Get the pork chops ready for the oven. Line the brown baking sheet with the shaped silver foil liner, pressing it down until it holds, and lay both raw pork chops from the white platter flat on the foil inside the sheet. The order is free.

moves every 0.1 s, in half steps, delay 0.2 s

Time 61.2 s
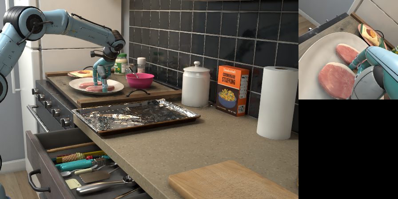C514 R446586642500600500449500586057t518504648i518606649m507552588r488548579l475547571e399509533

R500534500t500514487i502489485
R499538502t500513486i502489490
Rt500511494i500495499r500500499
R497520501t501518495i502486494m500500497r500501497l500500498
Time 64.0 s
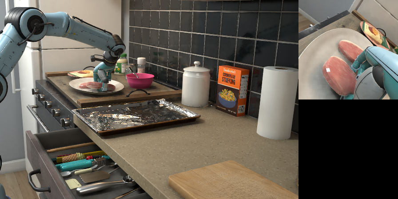C514 R446591642500600500449500586006t520537629i522570630m507551583r488548576l474547569e400510534

R500442500
R500430500
R498426499
R500434500
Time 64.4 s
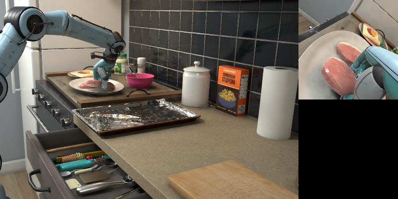C514 R446586642500600500449500586007t520537629i521572632m507552585r488548577l475547569e399509533

R498454499
R500478500
hold
hold
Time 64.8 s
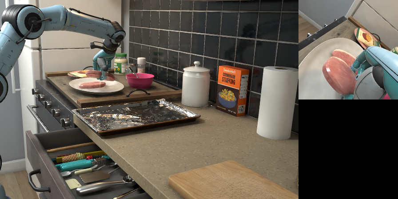C514 R446576642500600500449500586007t520537629i521573632m507552585r488548577l475547569e398508532

hold
hold
hold
hold
